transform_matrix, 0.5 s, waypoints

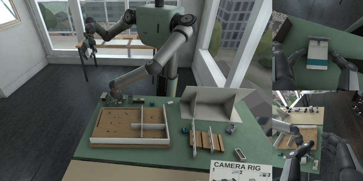R 521 -250 418, 61 60 -52, 70 -71 0, 19, tips 0 -19 145, 23 18 147, 0 18 147, -23 17 147. L 416 -115 19, -41 -43 -80, -74 67 1, 64, tips 0 42 145, 23 -99 132, 0 -39 147, -23 -102 130. Base. Camera 1057 698 868, -59 -55 -59, -67 74 -3
right matrix: 0.375 0.701 0.607 0.521 0.368 -0.713 0.597 -0.250 0.851 0.000 -0.525 0.418; gripper: 0.019; thumb: 0.000 -0.019 0.145; index: 0.023 0.018 0.147; middle: 0.000 0.018 0.147; ring: -0.023 0.017 0.147
left matrix: -0.531 -0.742 -0.408 0.416 -0.602 0.670 -0.435 -0.115 0.596 0.015 -0.803 0.019; gripper: 0.064; thumb: 0.000 0.042 0.145; index: 0.023 -0.099 0.132; middle: 0.000 -0.039 0.147; ring: -0.023 -0.102 0.130
base: 0.000 0.000 0.000

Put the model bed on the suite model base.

right matrix: 0.374 0.701 0.607 0.521 0.369 -0.713 0.596 -0.250 0.851 0.001 -0.526 0.418; ring: -0.023 0.017 0.146
left matrix: -0.532 -0.743 -0.407 0.416 -0.602 0.670 -0.434 -0.115 0.595 0.014 -0.803 0.019; gripper: 0.054; thumb: 0.000 0.036 0.145; index: 0.023 -0.103 0.129; middle: 0.000 -0.033 0.146; ring: -0.023 -0.103 0.129
